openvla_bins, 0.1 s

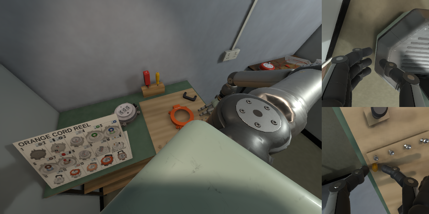R 382 43 867, -6 62 78, -99 3 -11, 23, tips 0 -22 145, 23 102 129, 0 19 147, -23 100 132. L -248 864 723, 0 61 79, 69 -57 44, 13, tips 0 17 145, 23 -15 147, 0 -15 147, -23 -15 147. Base. Head -46 52. Camera 1538, 0 -62 -79

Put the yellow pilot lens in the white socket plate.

128 128 128 128 128 128 37 128 132 128 128 128 128 128 125 128 128 128 128 128 128 128 128 128 128 28 128 128 128 128 128 128 128 128 128 128 128 128 128 128 128 128 128
